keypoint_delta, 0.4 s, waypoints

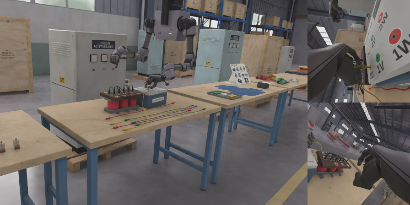R -310 268 2132, 4 80 -60, -3 -60 -80, 10, tips 16 29 109, 22 64 109, 5 44 74, -11 40 66, -27 37 59. L -27 392 1911, -50 64 -58, 85 26 -45, 0, tips 13 -36 108, 22 -55 109, 5 -45 63, -12 -43 56, -28 -40 51. Base. Camera 552, 2 26 97, 100 -7 0

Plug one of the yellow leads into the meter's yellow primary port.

R500501499500497497500502504t500501500i500499500m500500500r500500500l500500501 L504496501504508506504508506t505483491i499516489m500500500r500501501l500500500 B501500500
